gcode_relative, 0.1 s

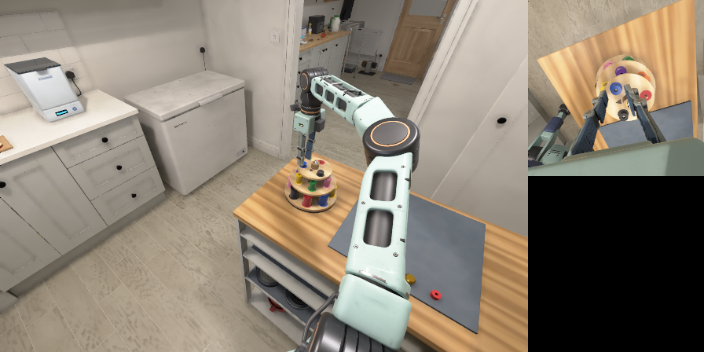R 649 -205 1068, -1 -1 -100, 56 -83 1, 39. Base. Camera 2 115 1581, 73 -18 -65, -24 -97 0

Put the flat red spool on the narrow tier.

G91 G1 X-10.9 Y-4.9 Z7.8 A0.0 B0.0 C-0.5 S38.6
